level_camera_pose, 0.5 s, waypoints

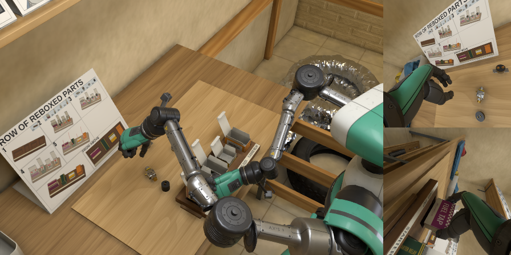R 42 1064 735, -75 45 50, -55 0 -83, 78, tips 15 1 125, 24 94 126, 7 94 125, -10 42 56, -22 42 51. L -167 958 784, 1 100 1, 99 -1 -16, 16, tips 15 -31 125, 24 -62 125, 6 -62 125, -10 -40 66, -21 -39 60. Base. Camera 2009, 0 73 68, 100 0 0
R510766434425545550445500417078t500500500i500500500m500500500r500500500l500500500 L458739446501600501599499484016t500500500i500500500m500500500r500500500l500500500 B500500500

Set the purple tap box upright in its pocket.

R511767434424541551445501417063t500510501i500496500m500494500 Lt500500499
